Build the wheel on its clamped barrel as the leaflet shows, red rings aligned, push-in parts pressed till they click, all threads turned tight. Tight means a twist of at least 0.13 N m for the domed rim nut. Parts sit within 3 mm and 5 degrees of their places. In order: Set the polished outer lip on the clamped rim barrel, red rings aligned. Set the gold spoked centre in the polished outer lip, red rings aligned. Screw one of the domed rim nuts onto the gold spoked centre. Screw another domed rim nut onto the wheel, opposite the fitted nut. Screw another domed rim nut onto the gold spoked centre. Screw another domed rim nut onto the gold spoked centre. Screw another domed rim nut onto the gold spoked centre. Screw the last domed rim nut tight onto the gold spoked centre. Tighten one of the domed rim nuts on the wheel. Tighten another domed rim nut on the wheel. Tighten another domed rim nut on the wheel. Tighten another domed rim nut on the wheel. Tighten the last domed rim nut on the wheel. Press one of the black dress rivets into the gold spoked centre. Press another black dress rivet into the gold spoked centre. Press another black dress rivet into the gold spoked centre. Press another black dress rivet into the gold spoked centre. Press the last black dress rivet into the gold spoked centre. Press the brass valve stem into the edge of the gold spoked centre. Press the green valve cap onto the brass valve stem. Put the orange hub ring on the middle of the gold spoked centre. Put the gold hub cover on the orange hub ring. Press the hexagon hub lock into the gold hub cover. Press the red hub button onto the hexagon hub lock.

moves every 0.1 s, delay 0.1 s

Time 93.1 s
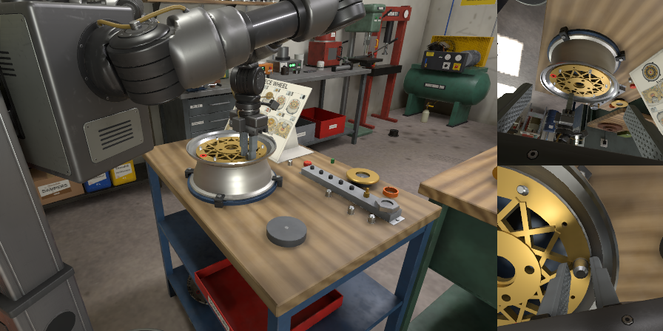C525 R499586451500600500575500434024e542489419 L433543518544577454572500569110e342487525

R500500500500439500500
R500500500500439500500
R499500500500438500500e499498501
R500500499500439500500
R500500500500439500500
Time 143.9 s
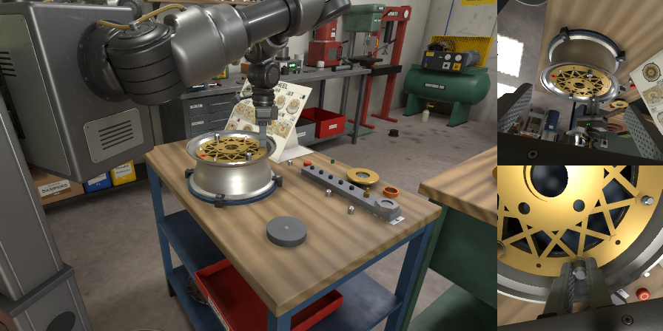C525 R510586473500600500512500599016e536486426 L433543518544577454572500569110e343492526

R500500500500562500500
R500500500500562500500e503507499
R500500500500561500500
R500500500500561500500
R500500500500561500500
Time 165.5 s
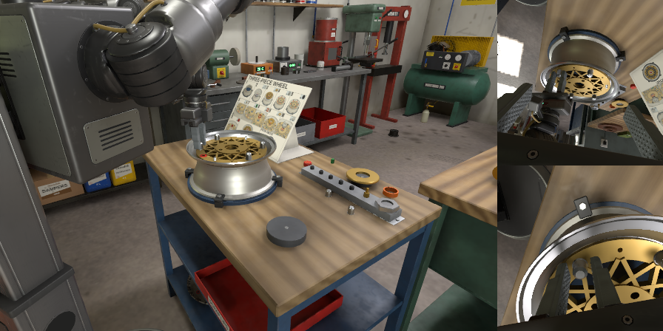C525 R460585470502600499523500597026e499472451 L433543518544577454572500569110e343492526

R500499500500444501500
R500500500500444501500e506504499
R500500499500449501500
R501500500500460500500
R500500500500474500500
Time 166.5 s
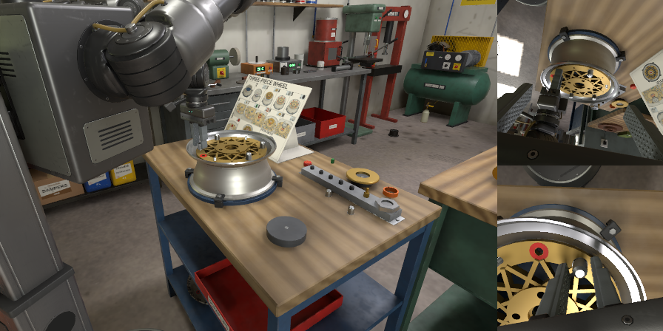C525 R460585470500600500425500566026e501472451 L433543519544577454572500569110e343492526

R500500500500500500497
R500500500500500500497
hold
R500500499500500500474
hold
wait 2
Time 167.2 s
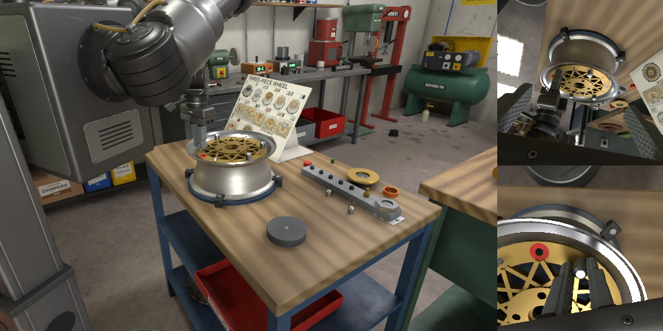C525 R460585470500600500425500566018e501472451 L433543519544577454572500569110e343492526

hold
R500499500500504500500
R500499500500522500500
R500499500500542500500
R500499500500554500500
R500499500500557500500e504504500
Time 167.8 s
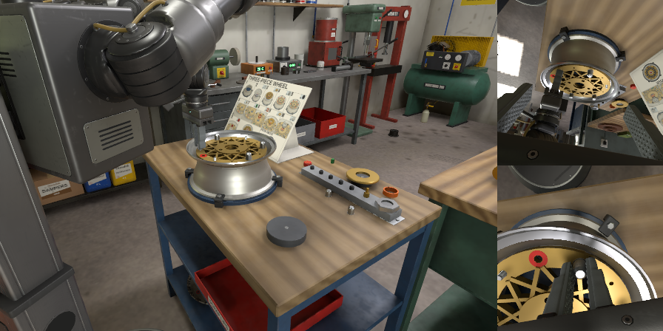C525 R460585470500600500446500584016e502473451 L433543519544577454572500569110e343492526

R500499500500558500500
R500499500500557500500
R500499500500557500500e504504500
R500499500500557500500
R500500500500557500500
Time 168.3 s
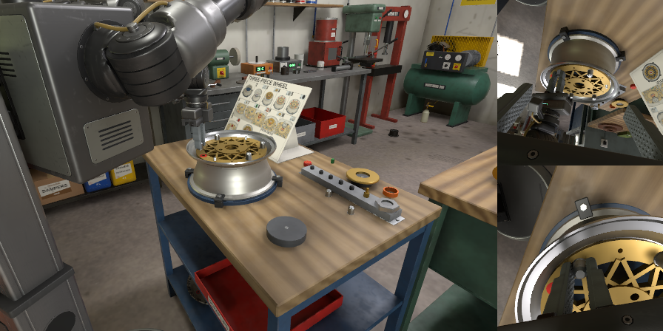C525 R460585470500600500539500592016e504476451 L433543519544577454572500569110e343492526

R500500500500558500500e504504500
R500499500500557500500
R500499500500558500500
R500499500501557500500e505503499
R500499500501557500500
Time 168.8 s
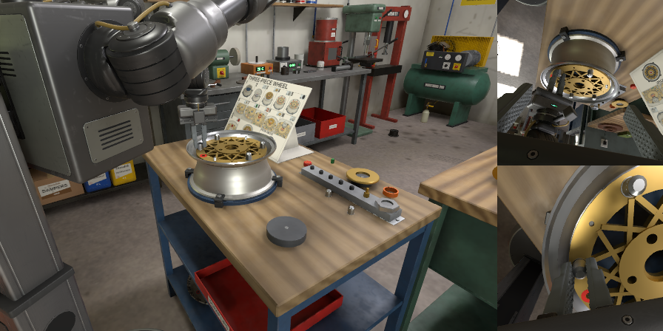C525 R460586470500600500596500529016e506479451 L433543518544577454572500569110e343492526

R500499500500557500500
R500499500500558500500e504505500
R500499500500557500500
R500500500500557500500e502503500
R500499500500557500500
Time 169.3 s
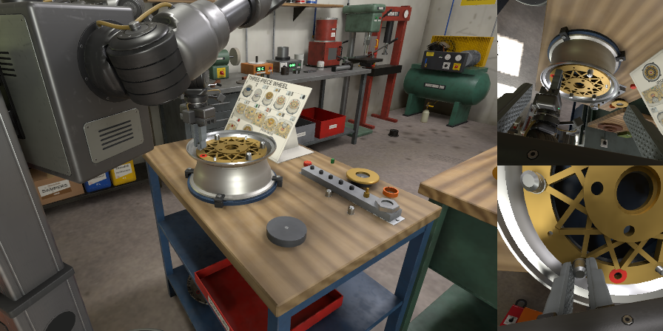C525 R460586470500600500577500437016e507481451 L433543519544577454572500569110e343492526

R500499500500557500500
R500499500500557500500
R500499500500558500500e502504500
R500499500500558500500
R500499500500557500500
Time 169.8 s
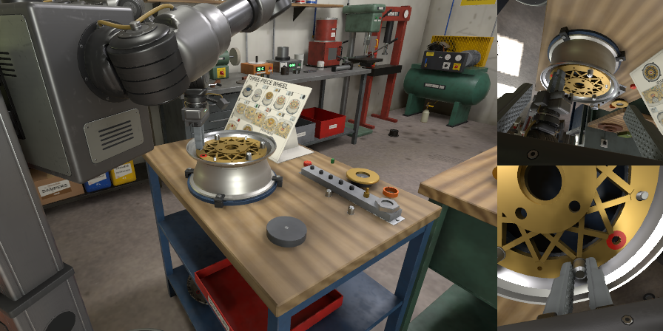C525 R460586470500600500491500400016e509484451 L433543519544577454572500569110e343492526

R500499500500557500500e503504500
R500500500500557500500
R500500500500558500500
R500500500500554500500e501504500
R500499500500535500500
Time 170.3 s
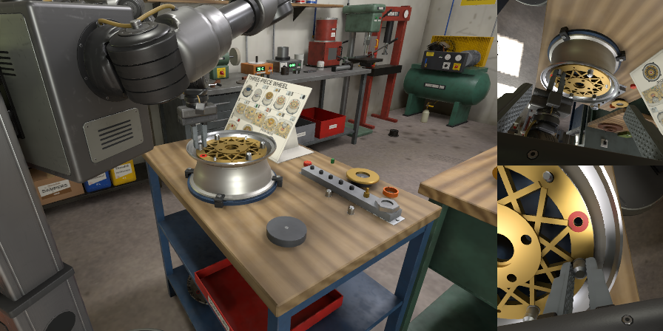C525 R460586470500600500408500461016e510487451 L433543518544577454572500569110e343492526

R500499500500515500500
hold
hold
R500499500500500500510
R500499500500500500508
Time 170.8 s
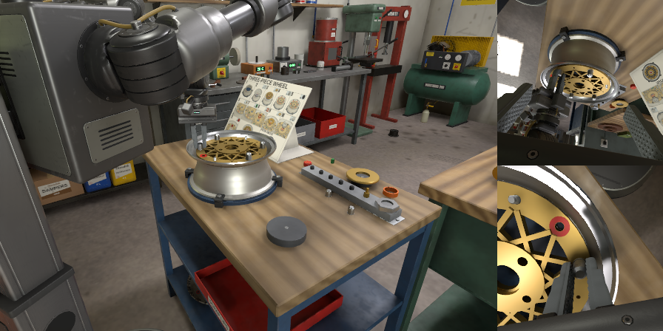C525 R460586470500600500400500491016e511487451 L433543518544577454572500569110e343492526

hold
hold
R500500500500496500500
R500500500500477500500
R500500500500455500500
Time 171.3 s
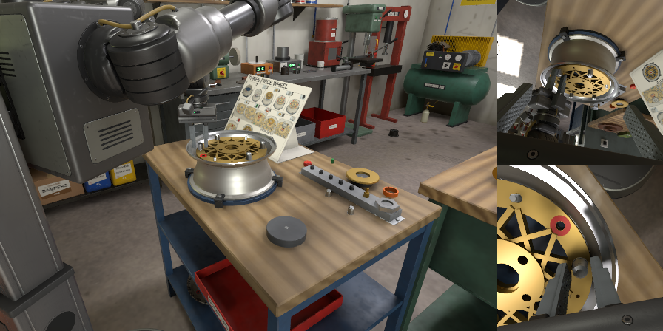C525 R460585470500600500401500487026e511487451 L433543518544577454572500569110e343492526

R500500499500442500500e497494500
R500500499500439500500
R500500499500439500500
R500500500500438500500e496494500
R500500500500438500500
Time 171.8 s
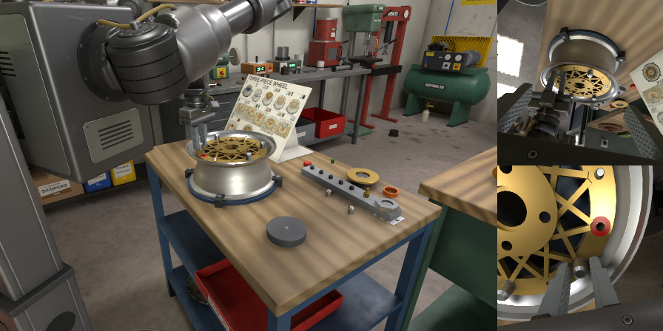C525 R460586470500600500446500416024e510485451 L433543518544577454572500569110e343492526

R500500500501439500500
R499500500500438500500e497494500
R500500500500439500500
R500500500500438500500e495492500
R500500500500438500500
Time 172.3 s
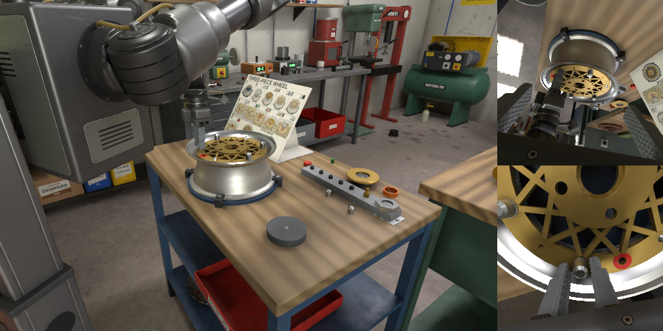C525 R460586470500600500555500417024e508482451 L433543518544577454572500569110e343492526

R500499500500439500500
R500500500500439500500
R501500500500439500500e497492499
R500500499500439500500
R500499499500439500500
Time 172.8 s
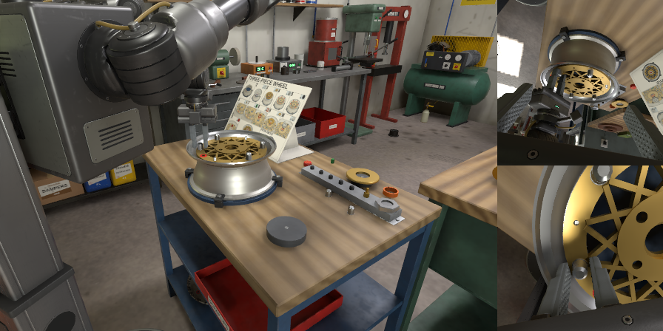C525 R460586470500600500600500506024e506480451 L433543518544577454572500569110e343492526

R500499500500439500500e497494499
R500500500500438500500
R500500500500438501500
R500500500500438500500e497492499
R500499500500439500500
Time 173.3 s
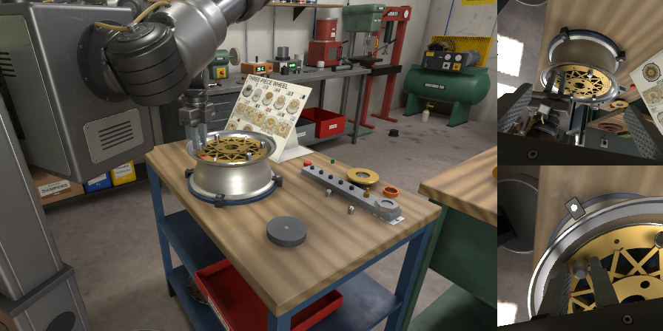C525 R460586470500600500545500589024e504477451 L433543519544577454572500569110e343492526

R499500500500438500500
R499500499500439500500e496495500
R500500500500439500500
R501500500500438500500
R501500500500438500500e494494499
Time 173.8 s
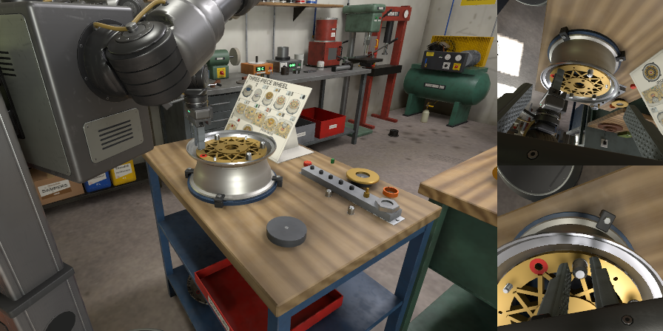C525 R460586470500600500445500584024e502474451 L433543518544577454572500569110e343492526

R500500500500442500500
R499499500500462500500
R500499500500484500500
hold
R501500499500500500476
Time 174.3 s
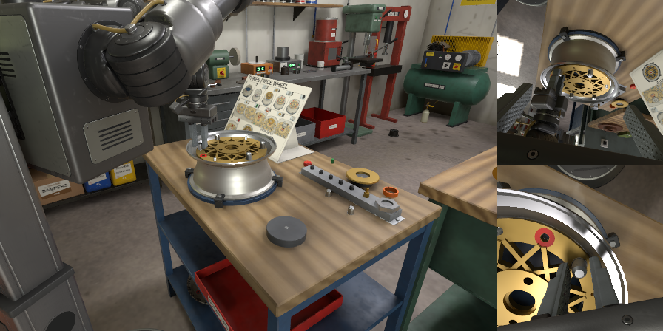C525 R460585470500600500405500533024e500472451 L433543519544577454572500569110e343492526

R500500500
hold
R500500500
R500500500500504500500
R500500500500523500500
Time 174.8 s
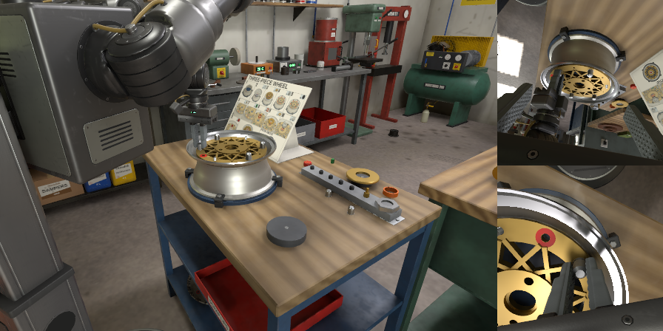C525 R460586470500600500406500533016e500472451 L433543518544577454572500569110e343492526

R500500500500545500500e502503501
R500500500500558500500
R500500500500561500500
R500500500500562500500e505506500
R500500500500561500500
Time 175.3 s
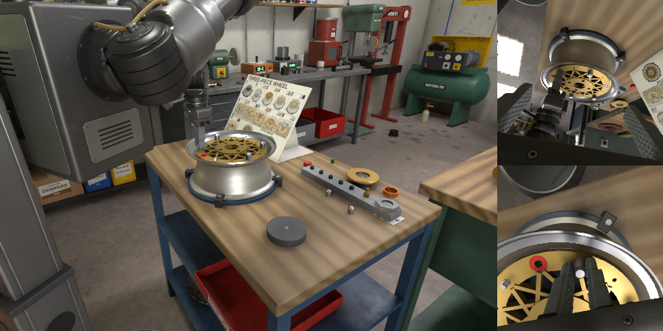C525 R460586470500600500459500591015e502474451 L433543518544577454572500569110e343492526

R500500500500561500500
R500500500500562500500e504505500
R500500500500561500500
R500500500500561500500
R500500500500561500500e505504500
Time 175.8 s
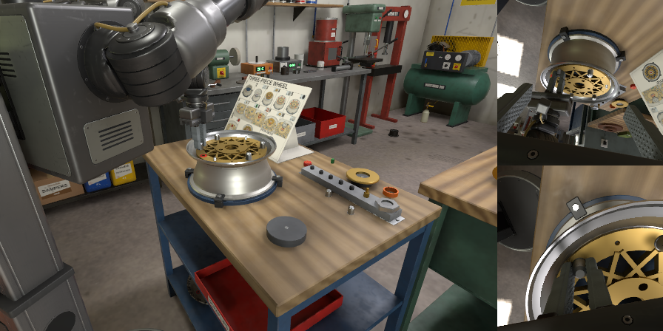C525 R460586470500600500558500581015e504476451 L433543518544577454572500569110e343492526

R500500500500562500500
R500500500500561500500
R500500500500562500500
R500500500500562500500e503505500
R500500500500561500500
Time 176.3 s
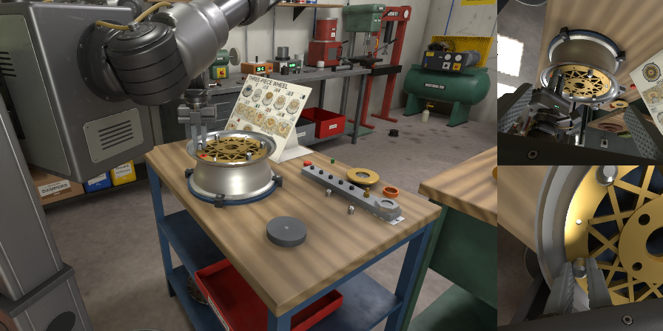C525 R460586470500600500600500490015e506480451 L433543519544577454572500569110e343492526

R500500500500561500500
R500500500500561500500e504505500
R500500500500562500500
R500500500500561500500
R500500500500562500500e501506501
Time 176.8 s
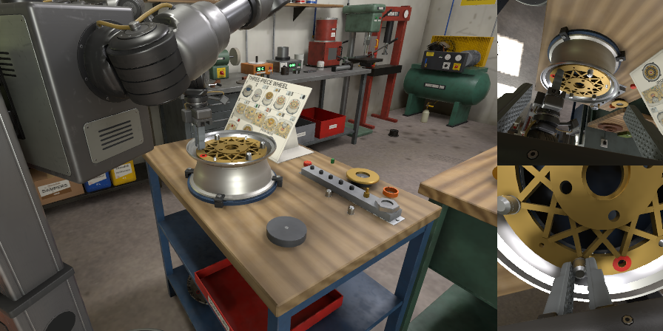C525 R460586470500600500541500409015e508482451 L433543518544577454572500569110e343492526

R500500500500561500500
R500500500500561500500
R500500500500561500500e502505500
R500500500500562500500
R500500500500562500500
